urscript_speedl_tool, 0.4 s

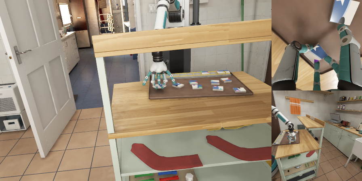R 103 456 1163, 0 100 0, -8 0 -100, 49, tips 0 -32 146, 90 -29 145, 19 26 146, -19 27 146, -94 -30 144. Base. Camera 496, -3 38 92, 100 9 0

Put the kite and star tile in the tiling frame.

speedl(in_tool([0.150, -0.149, -0.036, -0.01, -0.01, -1.04]), a=5)
rq_move(200)
set_thumb([0.000, -0.004, 0.002])
set_index([0.000, 0.000, 0.000])
set_middle([0.004, 0.003, 0.003])
set_ring([-0.004, 0.003, 0.004])
set_little([0.000, 0.000, 0.000])
set_base([0.000, 0.000, 0.000])
